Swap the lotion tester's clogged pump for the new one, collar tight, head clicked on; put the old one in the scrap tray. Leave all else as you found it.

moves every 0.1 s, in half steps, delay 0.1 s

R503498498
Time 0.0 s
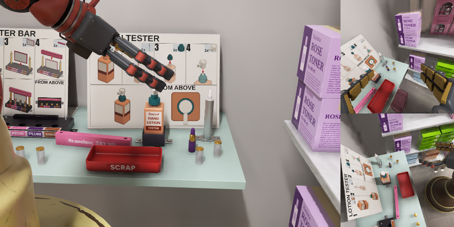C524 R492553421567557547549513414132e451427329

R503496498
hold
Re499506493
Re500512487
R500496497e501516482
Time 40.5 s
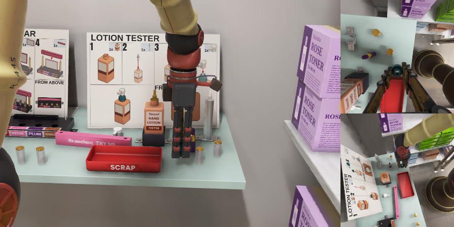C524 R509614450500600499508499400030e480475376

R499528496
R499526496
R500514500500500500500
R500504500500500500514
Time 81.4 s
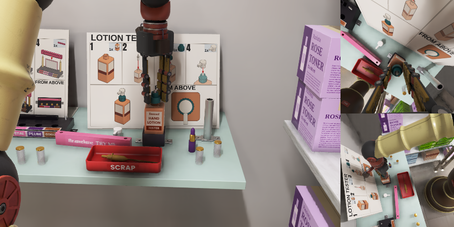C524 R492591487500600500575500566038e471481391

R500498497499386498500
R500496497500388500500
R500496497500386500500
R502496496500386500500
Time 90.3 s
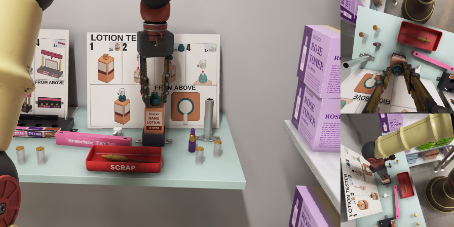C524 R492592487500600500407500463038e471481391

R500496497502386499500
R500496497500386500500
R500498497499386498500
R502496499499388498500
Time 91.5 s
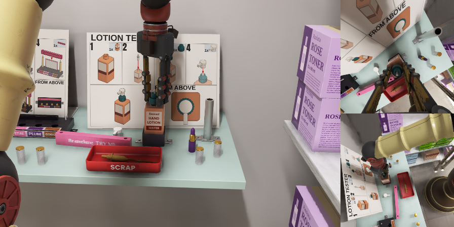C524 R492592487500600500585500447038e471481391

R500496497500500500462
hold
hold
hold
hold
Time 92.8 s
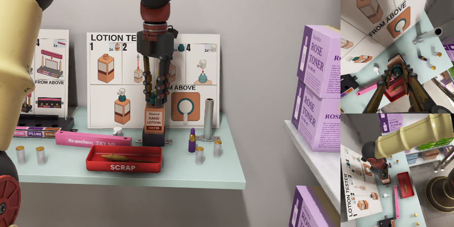C524 R492592487500600500580500440030e471481391

R500496497501612502500
R500496497501614502500
R499498498501614502500
R499498498501614502500
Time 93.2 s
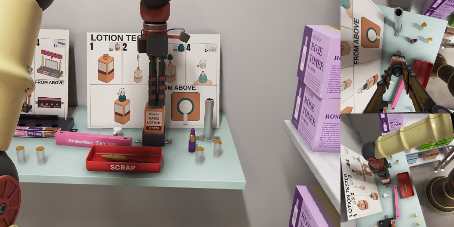C524 R492592487501600500513500401030e471481391

R500496500501614502500
R502496499503614500500
R502496499503614500500
R502496499503614500500
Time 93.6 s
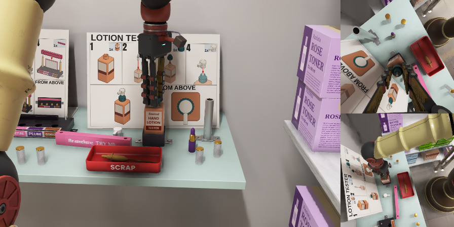C524 R492592487500600499438499422030e471482392

R502496499503614500500
R502496499502612499500
R502496499502612499500
R502496499502614499500
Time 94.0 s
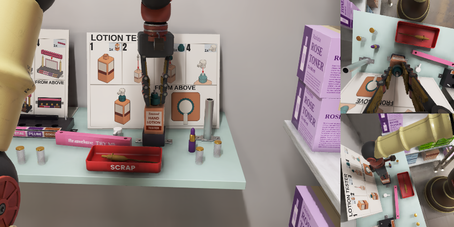C524 R492592487499600499400499490030e471482392

R502498499502614499500
R500498497502614499500
R502498499503614500500
R502498499503614500500
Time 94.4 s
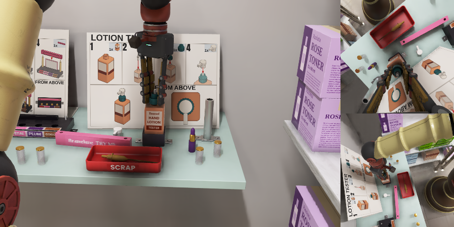C524 R492592487500600499424501565030e471482392

R502498499503614500500
R502498499502614499500
R502498499503612500500
R503498498503612500500
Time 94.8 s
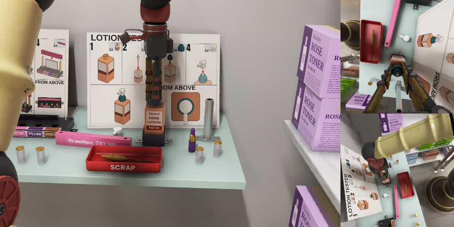C524 R492592487500600499494501600030e471482392

R503498498503614500500
R502498499502614499500
R502498499502614499500
R502498499502616499500
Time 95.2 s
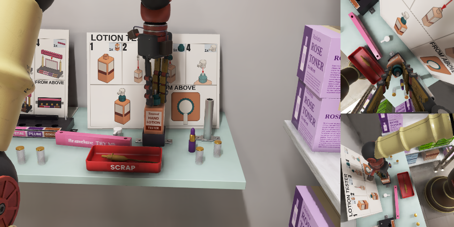C524 R492592487500600500566500575030e471482392

R503498498501610502500
R503498498501572502500
R503498498502530499500
hold
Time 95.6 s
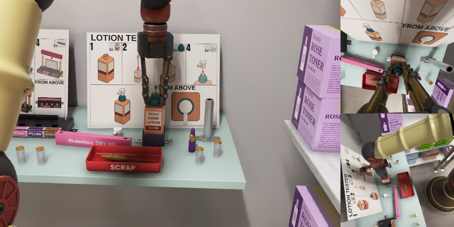C524 R492592487500600500599500516030e471482391

hold
R503498498500502500512
hold
hold
hold
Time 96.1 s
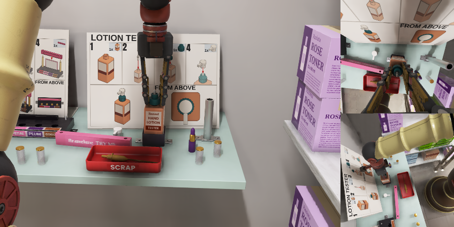C524 R492592487500600500599500514031e471482391

R502496496500502500500
hold
hold
hold
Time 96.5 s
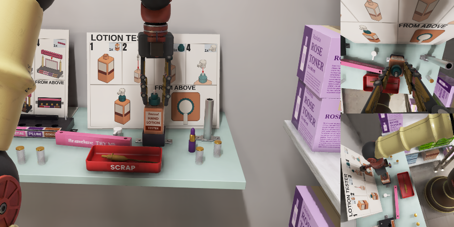C524 R492592487500600500599500513042e471482391

R499498498
hold
hold
hold
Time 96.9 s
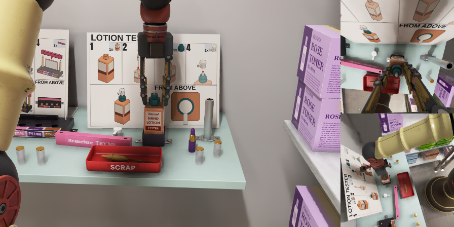C524 R492593487500600500599500513042e471482391

R500476497502490499500
R500458497504476499504
R498436497508460497500
R493434495511446494500
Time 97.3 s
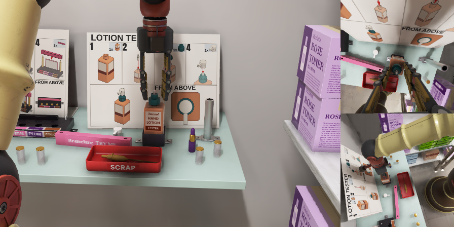C524 R492588487501600502597499524042e471480390

R482448499513428490500
R472472497513416487500
R465492497512410483500
R466496499511410481500
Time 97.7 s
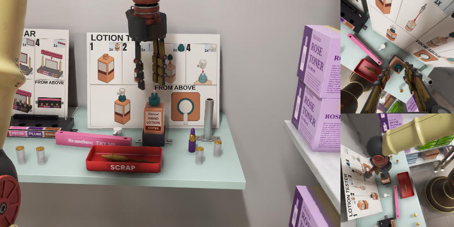C524 R488579487504599512572489568046e467472382

R463500498511410479500
R465500497511410476500
R463500496510412474500
R463500496508412471500
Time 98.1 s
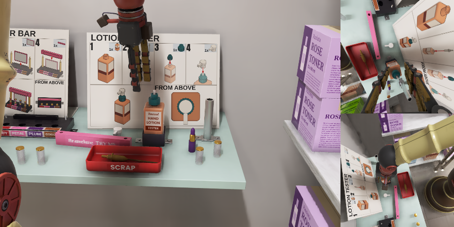C524 R480580487508597524515475596046e462468376

R463502496508412468500
R462508497508414465500
R462522497507416464500
R462538497505418461500
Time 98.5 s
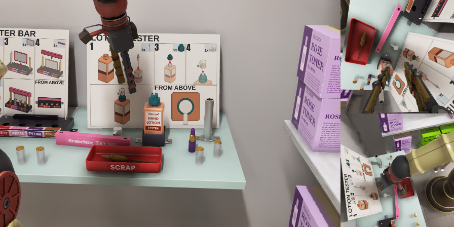C524 R472582487512593536451474583046e458465371

R465562497505424461500
R468582498504432463500
R472596497502446470500
R478594497503462478500
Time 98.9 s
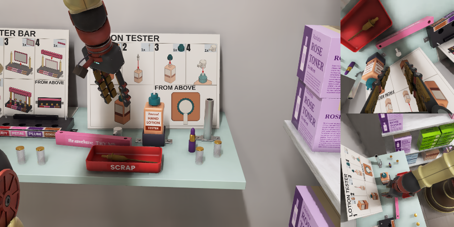C524 R465596487515588545412491546046e454468372

R485572497502476486500
R491546495501484492500
R498518497
R502506496502498499500
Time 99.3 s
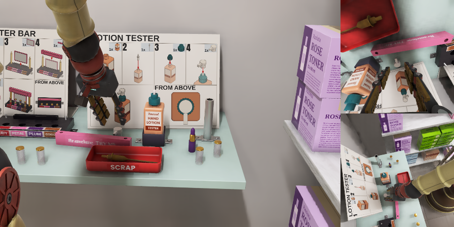C524 R461610487515586548405500530046e452476377

hold
hold
hold
hold
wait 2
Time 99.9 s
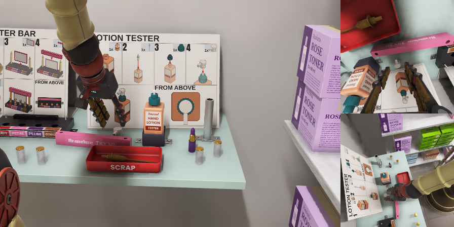C524 R461610487516586549405500530046e452477377

R504510505
R508526514
R509536518
R509534518
R508528517
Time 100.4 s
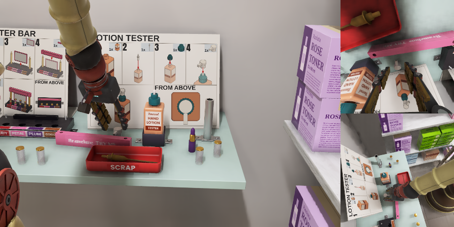C524 R463615489516586548405500530046e453481381

R506522513
R503512508
hold
hold
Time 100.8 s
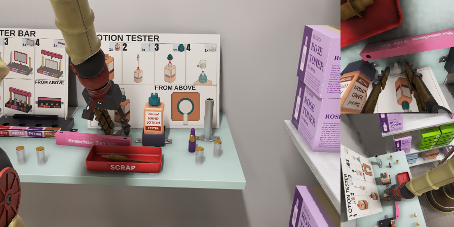C524 R463620492516586548405500530046e453485384

R502496496500500500460
R502496496500500500460
R500498497500500500460
hold
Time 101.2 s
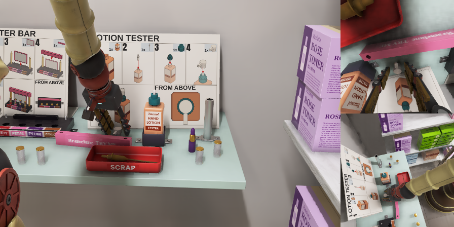C524 R464620492516586548405500530046e453485384

R500496497500500500460
R503496498501500502464
hold
hold
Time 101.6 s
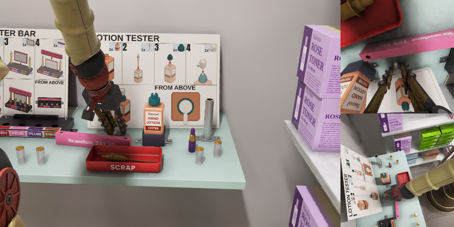C524 R463620492515586548405500530024e453485384

hold
hold
hold
hold
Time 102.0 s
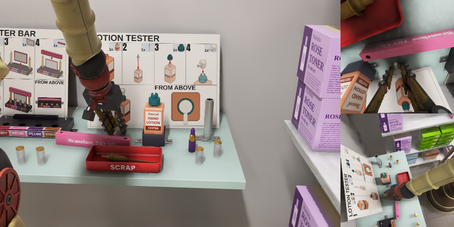C524 R464620492515586549405500530023e453485384

R502478496
R502456496
R505426496500498500500
R506408495
R509390495500496500500
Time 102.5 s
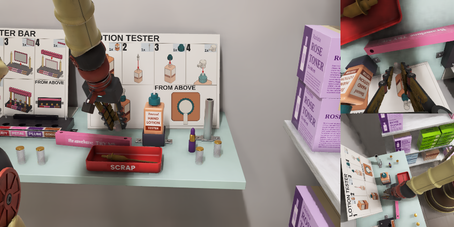C524 R464615492515586549405500530023e453480382

R512384493499494498500
R518382494499492498500
R528386491498492501500
R553400486498490501500
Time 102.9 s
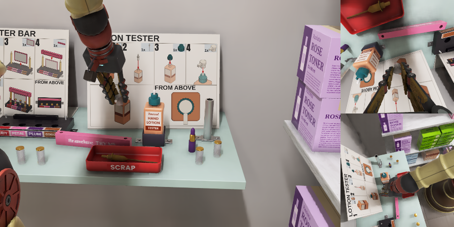C524 R466591491514586550403501526023e455467373

R578422479498488501500
R597454474500486500500
R599478473500488500500
R578496476500490500500
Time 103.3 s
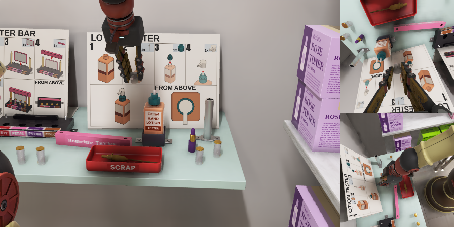C524 R479575488509586550402500518023e461459365

R552498485
R525498493500498497500
R509496495
hold
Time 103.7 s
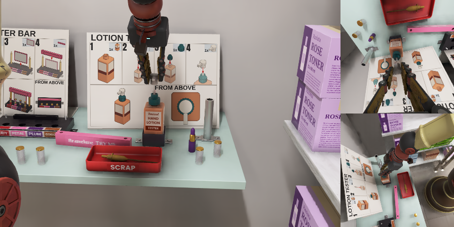C524 R491575485506586551401500513023e466459363

hold
hold
hold
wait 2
R499508498
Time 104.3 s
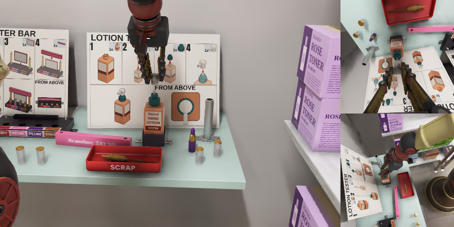C524 R491575485507586551401500513023e466459363

R499518498
R499522498
R500518500
R502514499
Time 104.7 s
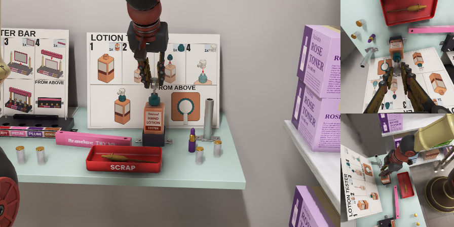C524 R491579485507586550401500513023e466460365

R500510497
R500504497
R500500497
hold
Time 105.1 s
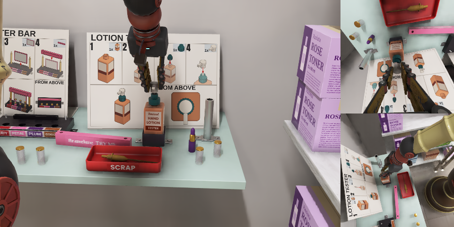C524 R491581485507586550401500513023e466461366

hold
R500502497
R500510497
R500516497
R502518499
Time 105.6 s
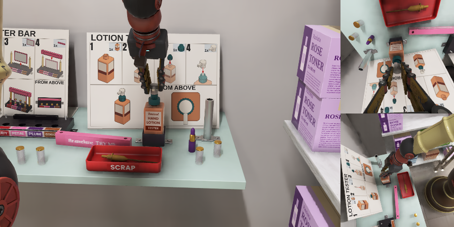C524 R491582485507586551401501514023e466461366

R500524497
R500528497
R500528497
hold
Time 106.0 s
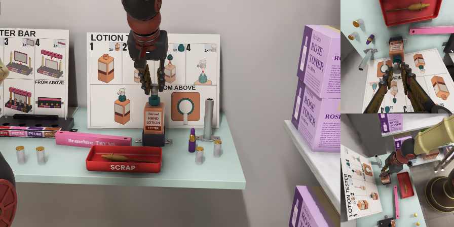C524 R491583485508585552401501514023e467462367

R500516497
R500506497
R500496497
R499488496
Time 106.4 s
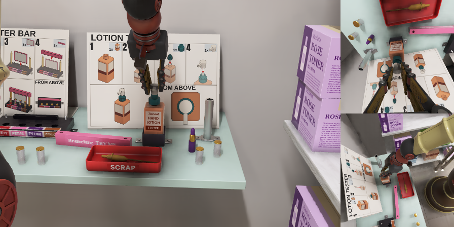C524 R491583485508586551401501513023e467462367

R498486494
hold
hold
hold
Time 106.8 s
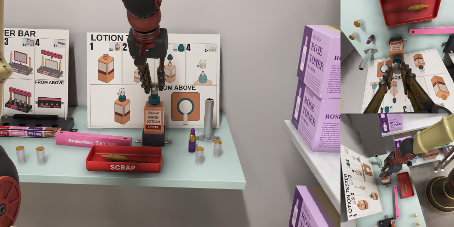C524 R491582485508586551401501513023e466461366

R500494497
hold
hold
hold
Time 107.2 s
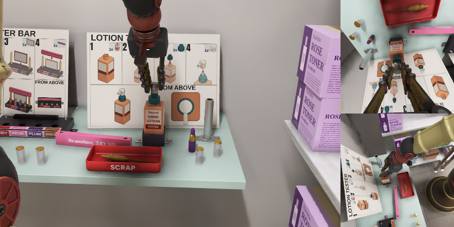C524 R491582485508586550401501513023e466461366

hold
R500500497
R500504497501500502523
R500504497
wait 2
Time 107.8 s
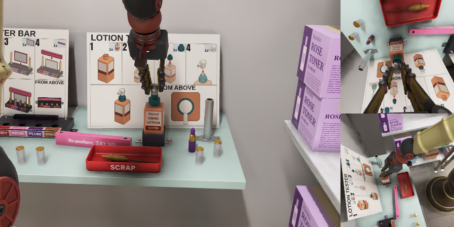C524 R491583485507586551401501513023e466462366

hold
hold
hold
hold
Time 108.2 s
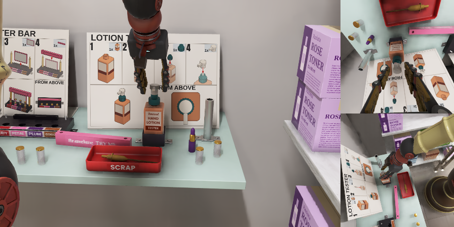C524 R491583485507586551401500513046e467462366

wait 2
R500484490
R499472483500500500534
R497456477
R495448471
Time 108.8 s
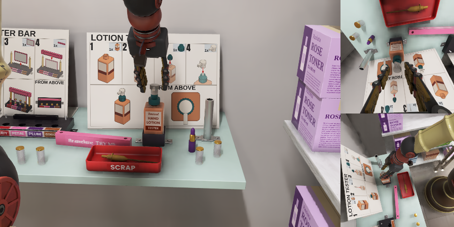C524 R491580484507586551401500513046e466460364

R496430470
R497422467
R498420468
R498428471
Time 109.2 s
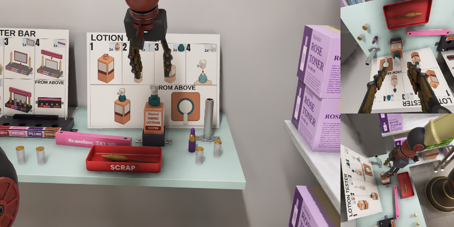C524 R490568478507586551401500513067e464454355

R498444478
R499462486
R499482493
hold
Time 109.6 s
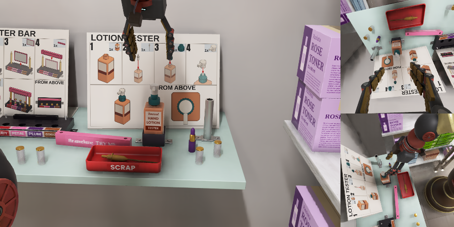C524 R490557474507586551401500513080e462450347

hold
hold
hold
hold
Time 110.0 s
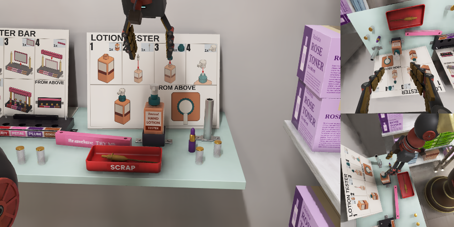C524 R490556474507586551401500513080e462450346

hold
hold
hold
hold
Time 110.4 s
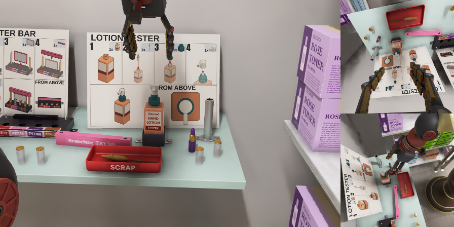C524 R490556474507586551401500513080e462450346

hold
hold
hold
hold
